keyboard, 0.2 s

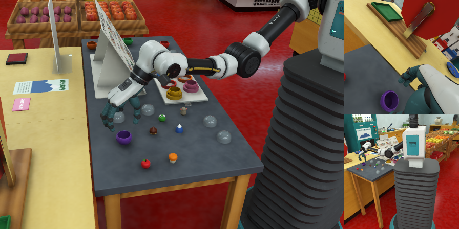R -116 570 816, 0 100 -1, -88 -1 -47, 61, tips 15 9 125, 24 85 126, 7 85 125, -10 40 66, -21 39 60. Base. Camera 1463, 3 55 84, 100 -5 0

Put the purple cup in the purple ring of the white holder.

> f12 x1
